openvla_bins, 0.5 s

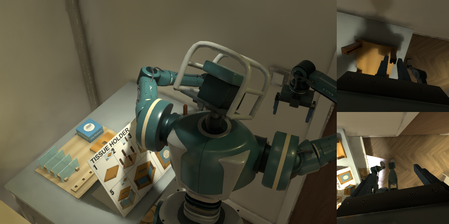R 467 11 1395, 3 72 69, 92 25 -30, 110. L 178 11 1823, 3 72 69, 80 39 -45, 24. Base. Camera 2117, -3 -72 -69

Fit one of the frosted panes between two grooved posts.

128 128 128 128 128 128 255 74 110 124 129 128 128 57 128 128 128
